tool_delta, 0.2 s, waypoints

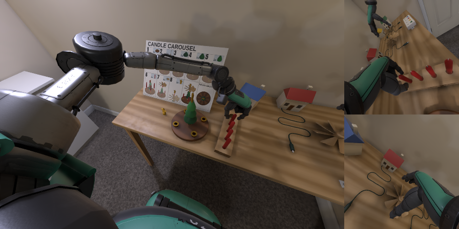R 588 340 237, 0 100 0, 38 0 92, 96, tips 15 -12 123, 21 106 124, 4 107 125, -13 107 122, -28 104 102. L 243 397 308, 6 100 -1, -97 6 22, 17, tips 16 -24 124, 15 -68 126, 6 -44 74, -10 -40 66, -22 -39 60. Base. Head 23 42. Camera 472, -4 76 64, 100 6 0

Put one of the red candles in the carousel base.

R500500500t500500500i500500500m500500500r500500500 L500500505500500500496t500496499i500504499m500500500r500499499l500500500 B500500500
